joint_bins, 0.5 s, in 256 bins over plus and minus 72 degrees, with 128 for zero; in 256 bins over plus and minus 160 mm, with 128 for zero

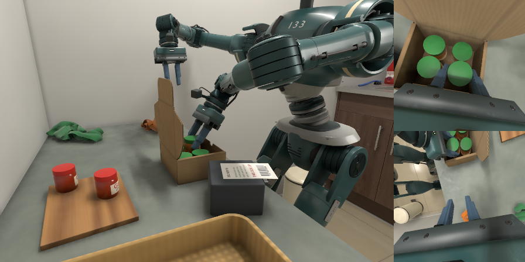R joints 115 65 -104 116 -67 82 -40, 395 -231 237, 0 26 -97, 100 -1 -1, 28. L joints 81 8 -106 112 -138 90 111, 406 -34 66, 57 0 -82, -1 -100 0, 49. Torso joints 382. Base. Camera 663 604 313, -38 -88 -29, -92 40 -1

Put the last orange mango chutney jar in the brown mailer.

128 128 128 128 128 128 128 65 125 127 122 124 123 123 130 148 129 128 128 128
